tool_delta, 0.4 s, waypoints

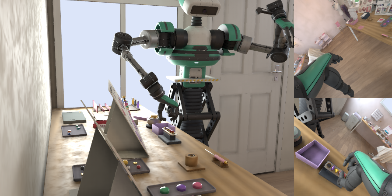R 101 304 1244, 0 100 0, 94 0 35, 9, tips 18 30 106, 18 64 108, 7 44 70, -10 39 61, -22 40 55. L 649 -48 1352, 0 100 0, -21 0 98, 96, tips 15 12 123, 21 -106 124, 4 -106 125, -13 -107 122, -28 -104 102. Base. Camera 391, 0 15 99, 100 -1 0

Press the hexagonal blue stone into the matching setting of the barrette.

R501499497500500500499t499501500i500500500m500500504r500501504l500500503 L500500500 B500500500
